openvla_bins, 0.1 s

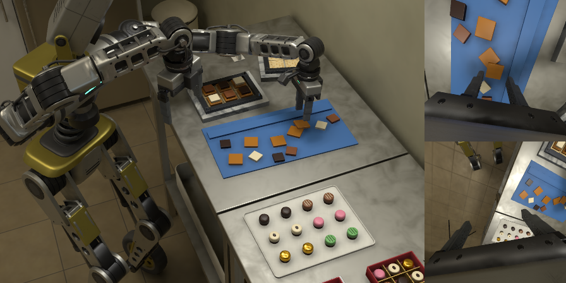R -72 -89 1568, 4 72 69, 59 -58 57, 110. L 271 -90 1916, -2 80 60, -26 -58 77, 49. Base. Camera 1329, -4 -72 -69

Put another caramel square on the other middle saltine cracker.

128 128 128 128 128 128 255 128 130 129 128 128 128 114 128 128 128
